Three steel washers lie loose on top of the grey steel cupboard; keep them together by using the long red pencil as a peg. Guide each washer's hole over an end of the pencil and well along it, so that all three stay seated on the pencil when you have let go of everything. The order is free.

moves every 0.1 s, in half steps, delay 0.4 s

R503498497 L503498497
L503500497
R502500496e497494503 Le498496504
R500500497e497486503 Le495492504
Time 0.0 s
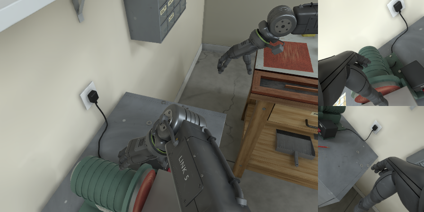C547 R557621403500600500402500519081t513490603i518589604m503590605r489590602l476588586e652574378 L482623319500600500598500481080t513510603i518411604m503410605r489410602l476412586e524567241

Re497476505 Le494484505
Re497468505 L500500497e494480505
Re497462505 Le492476506
R503500497e495458507 Le491474508
Re494454508 Le491472508
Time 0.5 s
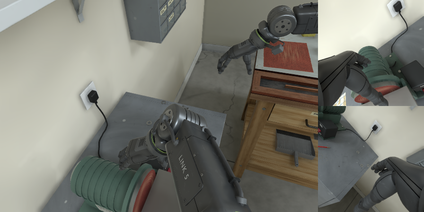C547 R557621403500600500402500519081t513490603i518589604m503590605r489590602l476588586e652573379 L483623320500600500598500481080t513510603i518411604m503410605r489410602l476412586e524566241

Re492454506 Le492472509
Re491454508 Le492472509
Re491458508 L503498497e494476508
R502496496e491464508 Le494478508
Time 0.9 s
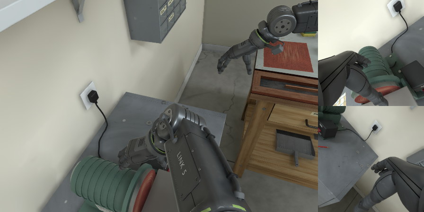C547 R557621403500600500402500519081t513490603i518589604m503590605r489590602l476588586e652567379 L482623320500600500598500481080t513510603i518411604m503410605r489410602l476412586e523562242

Re492472506 L503498497e495484507
Re494480505 Le497488505
hold
hold
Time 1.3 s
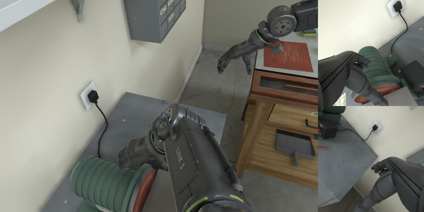C547 R557621403500600500402500519081t513490603i518589604m503590605r489590602l476588586e650559380 L482624320500600500598500481080t513510603i518411604m503410605r489410602l476412586e522557243

hold
hold
Rm500498500
Ri498500500m500483498r500489501l500497502
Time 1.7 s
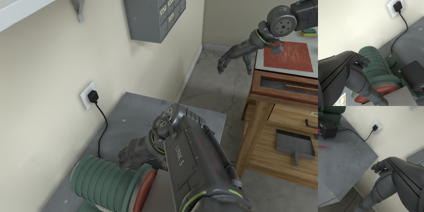C547 R557621402500600500402500519081t513490603i518589604m503590605r489590602l476588586e649555381 L482624320500600500598500481080t513510603i518411604m503410605r489410602l476412586e521555244

Ri496500500m500460486r500467495l501480506
Ri496500500m501452466r501448473l505453495
Ri497500500m502466461r502456458l506448471
Rm502486471r502478459l504467461
Rr501496477l501491469
Rr500500492l500501488
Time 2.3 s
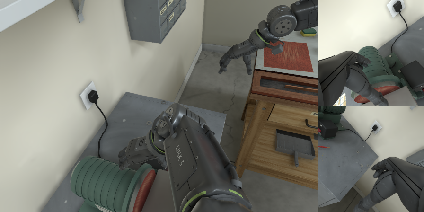C547 R557621402500600500402500519068t513490603i514589604m504551592r490556596l478565592e649555381 L482624320500600500598500481080t513510603i518411604m503410605r489410602l476412586e521555244

Rr500500498l500500496
Rl501500498 Lm500502500
Li498500500m500517498r500511501l500503502
Li496500500m500540486r500539494l501520506
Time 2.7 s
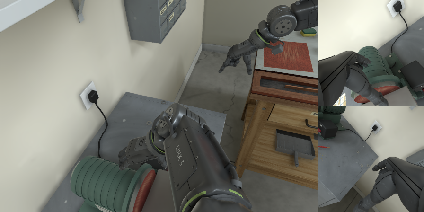C547 R557621403500600500402500519061t513489603i513589604m505537563r492534557l482532553e650555381 L482623320500600500598500481080t513510603i518411604m503410605r489410602l476412586e521555244

Li496500500m501548466r501552474l505547495
Li497500500m502534461r502542458l506552471
Lm502514471r502520460l504533461
Lr500504477
Lr500500492
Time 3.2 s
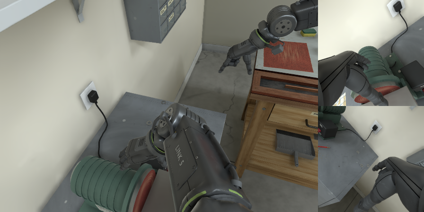C547 R557621403500600500402500519061t513489603i513589604m506537563r492534556l482533550e650555381 L482623320500600500598500481077t513510603i516411604m503429603r489424603l477418589e521555244

Rt500501500i500499500 Lr500500498
R497508487502494499500t500506501i500494501 Ll501500498
R488522471505488496500t500509499i500489497
R476542447508478494500t500512494i500485489 Lr500500499
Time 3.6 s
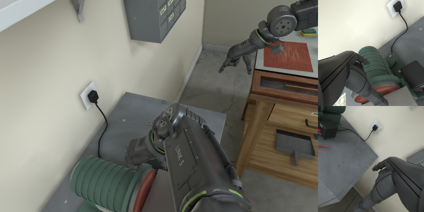C547 R557621402500600500402500519061t513489603i513589604m506537563r492534556l482533550e650555381 L482623320500600500598500481061t513511603i513411604m505463564r491467558l482468555e521555244

R466560429511468491500t500513488i500487487 Ll500500499
R459572414511462491500t500511488i500490490 Ll500500499
R457580408511458491500t500512492i500490496
R457584406508456494500t501511496i501490499
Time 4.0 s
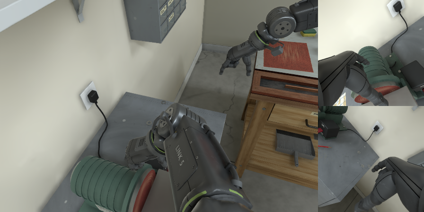C547 R557622401501600501401501516052t513495604i513582605m506537563r492534556l482533550e648555382 L483623320500600500598500481061t513511603i513411604m506463563r491466556l482468552e521555244

R458586407506454495500t501510499i501490500
R460586406504454499500t501509499i501495500
R460586406503454500500t500504500i500499500 L502498496
R460584406500454503500t500503498i501493497m500500498r500500499l500500499
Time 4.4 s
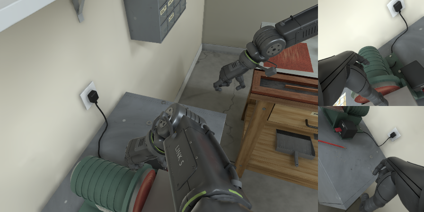C547 R550634389506600507400506496029t513510592i513566592m506537563r492534556l482533550e639559389 L482624320500600500598500481061t513511603i513411604m506463563r491467555l482468551e521555244

R458584407500454506500t500496500i500498500m499500500r500500499
R458582407498456510500t500501500r500499500
R459578409496458511500t501506499i501495499m500499500r500500499
R466568419496464511500t500499500i500501500r500500501 L503498497
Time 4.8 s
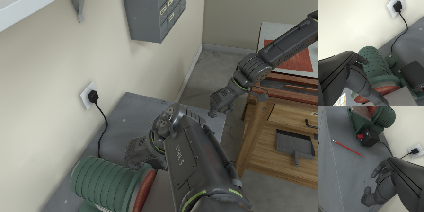C547 R542649374505599512405509470013t514521590i514557592m506537563r492534556l482533550e626572397 L482623320500600500598500481061t513511603i513411604m506463563r491467555l482468551e521554244

R471552435496470511500t500501500m501500500l500500501
R484534456499480508500
R493516477500490506500m500501501
hold
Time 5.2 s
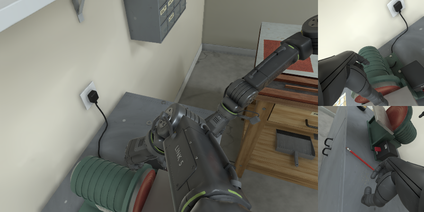C547 R534663358499599512416505446011t514522590i515554591m505537562r492533555l482533550e614591400 L482623319500600500598500481061t513511603i513411604m506463563r491467555l482468551e521554244

hold
hold
hold
R500498497
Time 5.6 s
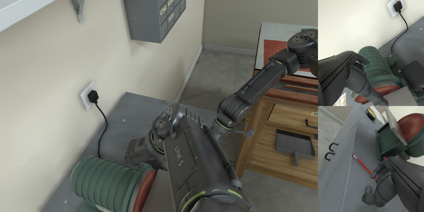C547 R530671350492599510424500435011t514523590i515556591m506537562r492534556l482533550e609600399 L482623319500600500598500481061t513511603i513411604m506463563r491467555l482468551e521554244

R502496496
hold
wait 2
R493504482
R482510463500502500500
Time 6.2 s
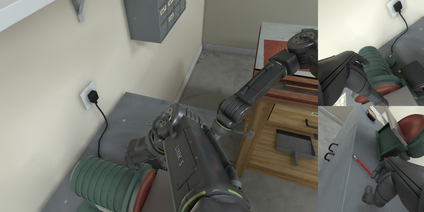C547 R530671350492599510424500434011t514523590i515556591m505537563r492534556l482533550e609601399 L482623320500600500598500481061t513511603i513411604m506463563r491467555l482468551e521554244

R469518442e453554482
R461524429500502500500
R463524432500502500500
R469518442
R483510465
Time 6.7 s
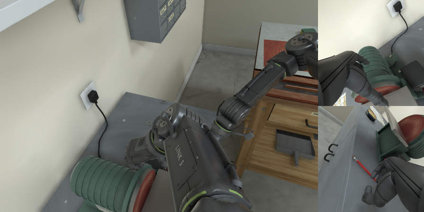C547 R529671347492599510424500435011t514523590i515556591m505537563r492534556l482533550e607603398 L483623320500600500598500481061t513511603i513411604m506463563r491467555l482468551e521554244

hold
hold
hold
hold
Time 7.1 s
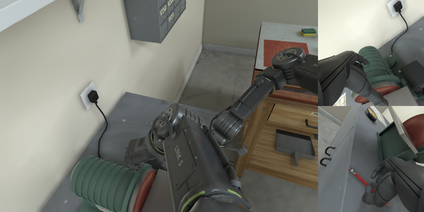C547 R522675337492599510423500436011t514523590i515556591m505537563r492534556l482533550e599613394 L482623319500600500598500481061t513511603i513411604m506463563r491467555l482468551e521554244

R503510500
R503522503
R504530505
R503530503
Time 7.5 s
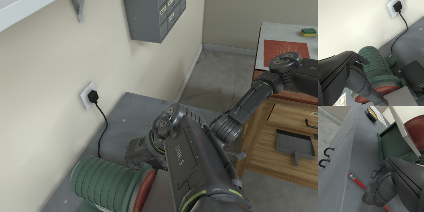C547 R521676335492599509423500436011t514523590i515556591m505537563r492534556l482533550e597615393 L483623320500600500598500481061t513511603i513411604m506463563r491467555l482468551e521554244

R503526500
R502522499
R503514497
Ri500500501
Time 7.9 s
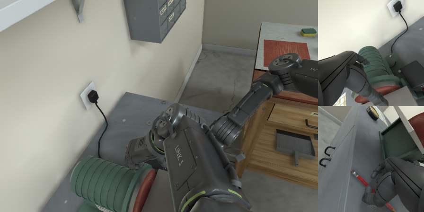C547 R521680336492599509423500436011t514523590i515556591m505537563r492534556l482533550e597616392 L482623320500600500598500481061t513511603i513411604m506463563r491467555l482468551e521554244

Ri500501502
Rt501503500i500498501m500500499r500500499l500500499
Rt501507498i501495499m500500497r500500497l500500498
Rt501508498i501493499l501500498
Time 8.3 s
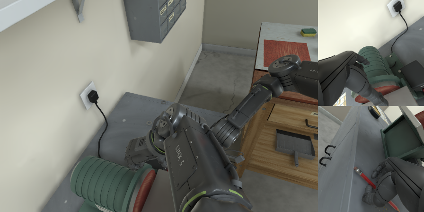C547 R521682336492599509423500436010t514524590i515555590m505537563r492534556l482533550e597617392 L483623319500600500598500481061t513511603i513411604m506463563r491467555l482468551e521554244

R504504499t501505499i501495500m500500497l501500498
R503498500t500501501i500498501m500500497r500500498l501501498
R503496500t500500501r500500498
Ri500499501m500500497r500500498l500500498
Rt500501500i500498501r500500498l500500498
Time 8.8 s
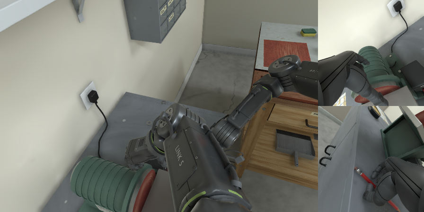C547 R521683336492599509423500436003t514529588i515552589m505537560r492534554l482533549e597618392 L482623319500600500598500481061t513511603i513411604m506463563r491467555l482468551e521554244

Rt500502500m500500497r500500498
Rt500502500i500498500r500500498l500500498
Rt500502500i500498500r500501498l500501498
hold
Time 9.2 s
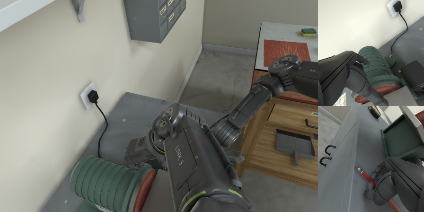C547 R521682336492599509423500436001t515530589i515550589m506537557r492534551l483533547e598617392 L483623320500600500598500481061t513511603i513411604m506463563r491467555l482468551e521554244

Rt500502500i500498500
Rr499501500
Rt500503499i500497499
hold
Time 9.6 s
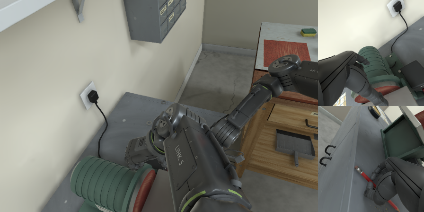C547 R521682336492599509423500436000t515531589i515549590m506537554r492534549l482534544e598617392 L482623320500600500598500481061t513511603i513411604m506463563r491467555l482468551e521554244

hold
R503492497 L505494493505494496500t500495501i500505501e492510488
R503486497 L508488488511488491500t500491500i500510499e485516473
R502476499 L512480480518482485500t500489496i500512494e483512462
R502468496 L514476473523476481500t500487489i500513487e487502453
R503458497500500506500t500502500i500498500l500500501 L520476470526472475500t500488487i500511488e489500449
R505450496499498514500t501501500i500499500m500500501r500500501 L522476471528472474500t500489490i500510493
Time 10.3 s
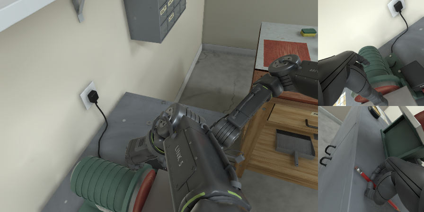C547 R521682336492599509423500436000t514532589i515548591m506537554r491535548l482534544e598617392 L483623319501600501598499482056t513508604i513414605m506463563r491467555l482468551e521554244

R506442498498494525500m500500502l500500502 L524478472529472473500t501489495i501510498
R507436496497490534500t501502499i501498499r500500502 L525480474531474474500t501490499i501511500
R508436494494486539500i500498499m500500502 L526484475532476473500t501489500i501505500
R506434492494484542500t500502499 L526488475534478472500i501505500
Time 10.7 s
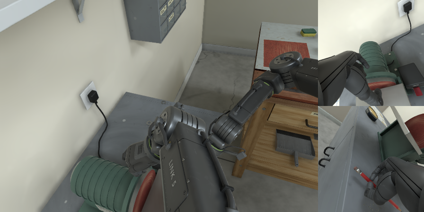C547 R521676336490599509423499436000t514532590i515548591m506537554r491535549l482534544e598615393 L485619316512598515599488496032t513492593i513431592m506463563r491467555l482468551e518555236

R507438489494484542500 L528492477534482472500t500499499i501505498m500500499l500500499
R505440488495484544500t500503499i500497499 L526496478536484472500t499506500i500502500
R503442485493484545500m500500499r500500499l501500499 L526500481538486473500t500501500i500501500
R500444482492482543500i501496498 L525504484538488473500t500498499i500501500e495536439
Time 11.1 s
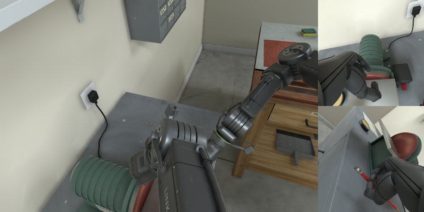C547 R522666335471595506429483432000t515532590i515548591m506537556r491535551l482534546e604609396 L490616313523591535596472507014t514480591i514442592m506463563r491467555l482468551e516556226

R500448479492482543500t501504498m500500498r500500498 L525510487539490472500t501489496i502510495m500500499r500499499l500499499e497542440
R498452476491480542500l500500499 L522514489539494472500t501499500i500499500m500500501r500500501l501500500e496550443
R495456475491480542500 L520520493539498472500t500500501i499497501r500500501e496562449
R494458474491480542500t500504498r500501499 L517524496539502472500r500500501e497568456
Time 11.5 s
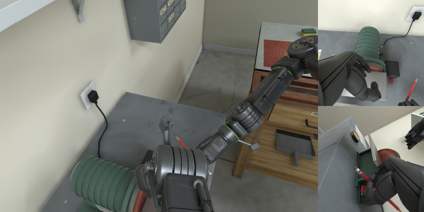C547 R521655333447585500442464427000t515532590i515548591m506537556r491535550l482534545e610604397 L494615310533576556589455509014t514480591i515445591m506463562r491467555l482468550e515560215

R492462472491482542500 L514530498539506472500
R490464469490482540500i500497499 L511534501538508471500
R489468468490480540500t500503499 L507536505535512470500
R486470465487480540500i500498499m500500501r500499501 L502536509532514470500
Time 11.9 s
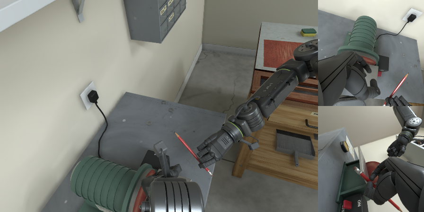C547 R520646329429569488462449423000t515532590i516548591m506537555r491535549l482534544e615607396 L498617309542556572580440499009t514476590i515445591m506463563r491466556l482467550e514568205

R484474459485478539500t500502499l501500501 L499532508526514475500
R481478456483478538500m500500502r500499502 L498526507519510479500
R481484453481478537500 L500516503512506487500
R483488455482480534500
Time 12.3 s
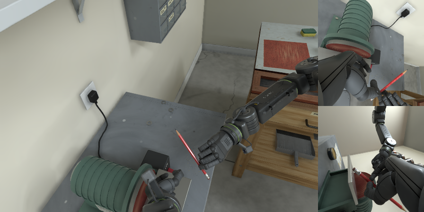C547 R517640324417550476485438423000t515532590i515548591m506537555r491536548l482534544e619618391 L500622310554531578568429482010t514477591i514444591m506463563r491466556l482467550e514582199

R485492460484482527500
R489496468486486520500
R493498480
R498498488495496507500
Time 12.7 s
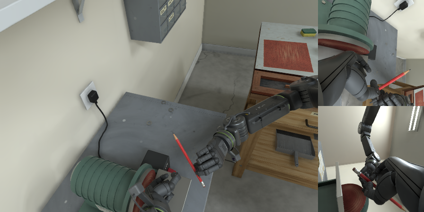C547 R513636316412528462509430429000t515532590i515548591m506537557r491535550l482534545e616632383 L500626312561516577558424470010t514477591i514444591m506463563r491466556l482467550e514594200

hold
hold
hold
hold
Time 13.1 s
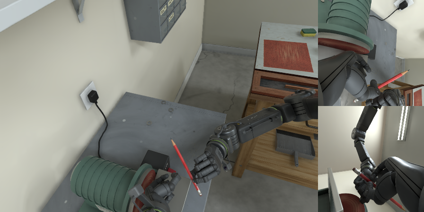C547 R511635311413514453522427436000t515532590i515548591m506537557r491535550l482534545e611640376 L500626312561515577557424469010t514477591i514444591m506463563r491466556l482467550e514596200

hold
L503498497
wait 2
L508496504501506502500
L515496511503512503500
L521496522505518503500
L526498528507522505500
L527498529507520505500
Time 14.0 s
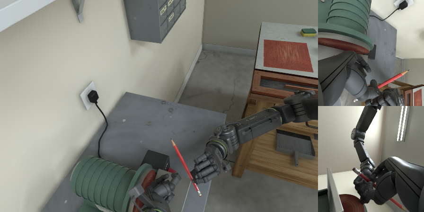C547 R511634311413513453523427436000t515532590i515548591m506537557r491535550l482534545e611640375 L500626312561515577557424470010t514477591i514444591m506463563r491466556l482467550e514595200

L529500528504516505500
L528500524
L525502521
hold
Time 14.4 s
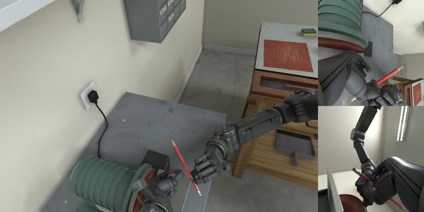C547 R511634311413514453523427436000t515532590i515548591m506537557r491535550l482534545e611640375 L503626315568515572556426463010t514477591i514444591m506463563r491466556l482467550e514598203

L510500505
hold
Lt500497500i500502501
Lt500495500i500505501
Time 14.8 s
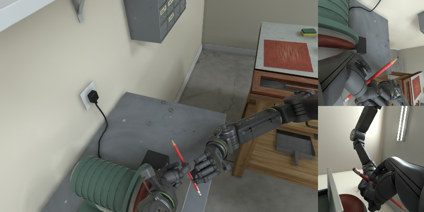C547 R511634311413513453523427436000t515532590i515548591m506537557r491535550l482534545e611640375 L507626319572515567554428458010t514477591i514444591m506463563r491466556l482467550e513599207

Li501505500
Li501506500
Li501506500
Lt500499500i500505500
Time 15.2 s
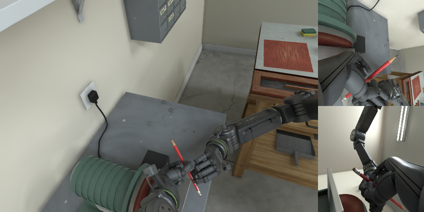C547 R511634311413513453523427436000t515532590i515548591m506537557r491535550l482534545e611640375 L508626320572515567554428458010t514476591i514445591m506463563r491466556l482467550e513599208

Lt500499500i500506500
Lt500497500i500505499
Lt500496500
Lt500499499i500502499
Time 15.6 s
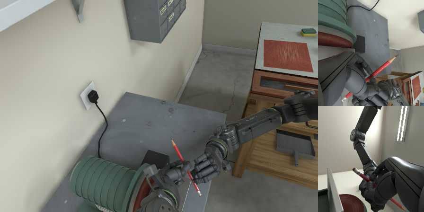C547 R511634311413513453523427436000t515532590i515548591m506537557r491535550l482534545e611640375 L508626320572515567554428458002t514472591i515451592m506463563r491466556l482467550e513599208

Lt501497497i501504497m500500498r500500498l500500499
Lt501496497i501505497m500500497l500500498
Lt501495498i501506497r500500497
Lt501494498i501505497m500500497l501500498
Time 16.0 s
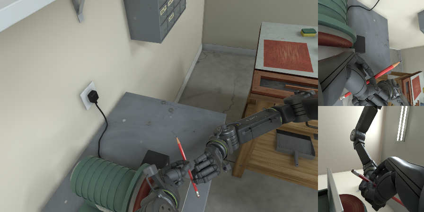C547 R511634311413513453523427436000t514532590i515548591m506537557r491535550l482534545e611640375 L508626320572515567554428458000t514471591i516456593m506463563r491466556l482467550e513599208

Lm500500497r500500498l501500498
Lr500500498
Lm500500497r500500498l500500498
hold
